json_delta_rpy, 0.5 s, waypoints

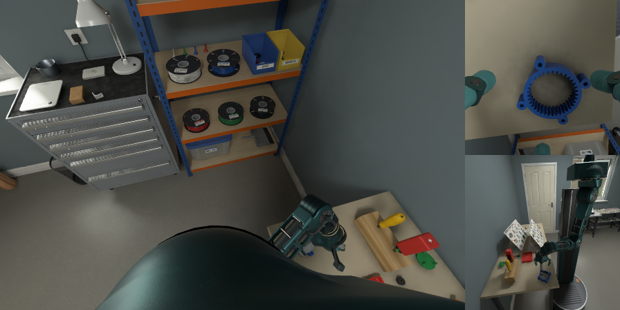R 189 -330 93, -1 0 -100, 61 79 -1, 104, tips 0 -60 152, 52 30 153, -52 30 152. Base. Camera 100 -17 856, 55 -13 -82, -23 -97 0

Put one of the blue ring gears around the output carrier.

{"arm": {"position": {"x": 19.6, "y": 8.2, "z": -28.4}, "rotation": {"roll": 0.2, "pitch": -0.4, "yaw": 6.6}, "grip": 0.71, "thumb": {"thumb_x": 0.0, "thumb_y": -0.1, "thumb_z": 0.0}, "index": {"index_x": 0.5, "index_y": 0.1, "index_z": -0.1}, "middle": {"middle_x": -0.4, "middle_y": 0.0, "middle_z": 0.0}}, "base": {"forward": 0.0, "left": 0.0, "turn_left": -0.1}}
